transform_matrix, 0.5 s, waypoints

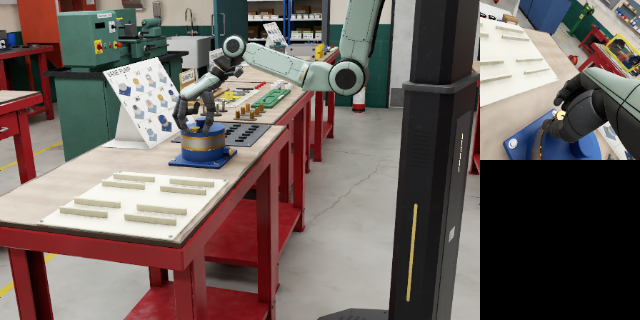R 521 227 116, 2 4 -100, 65 76 5, 35, tips 32 30 149, 31 85 150, 8 85 149, -13 49 79. Base. Camera -506 1352 490, 58 -76 -30, -80 -60 -2
matrix: -0.757 0.653 0.022 0.521 0.653 0.756 0.044 0.227 0.012 0.047 -0.999 0.116; gripper: 0.035; thumb: 0.032 0.030 0.149; index: 0.031 0.085 0.150; middle: 0.008 0.085 0.149; ring: -0.013 0.049 0.079
base: 0.000 0.000 0.000

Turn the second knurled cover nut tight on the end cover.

matrix: -0.766 0.642 0.033 0.528 0.643 0.765 0.034 0.221 -0.003 0.048 -0.999 0.116; gripper: 0.040; thumb: -0.003 0.025 0.145; middle: 0.008 0.084 0.150; ring: -0.013 0.048 0.079
